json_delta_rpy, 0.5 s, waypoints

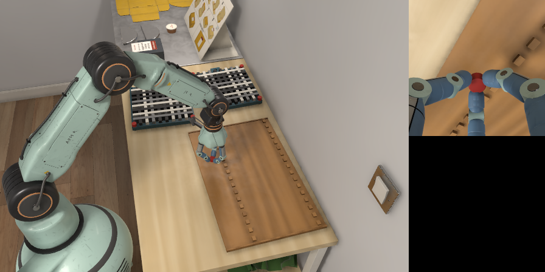R -269 -488 76, 0 1 -100, -65 -76 0, 14, tips 0 -15 146, 13 8 146, -13 7 146. Base. Camera -702 254 1073, 37 -59 -72, -85 -53 0

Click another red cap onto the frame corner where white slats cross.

{"arm": {"position": {"x": 90.0, "y": -88.9, "z": 0.2}, "rotation": {"roll": -0.3, "pitch": 0.0, "yaw": 19.1}, "grip": 0.00, "thumb": {"thumb_x": 0.0, "thumb_y": 8.3, "thumb_z": -4.1}, "index": {"index_x": -11.1, "index_y": -7.0, "index_z": -6.1}, "middle": {"middle_x": 10.9, "middle_y": -5.1, "middle_z": -5.0}}, "base": {"forward": 0.1, "left": -0.1, "turn_left": 0.0}}
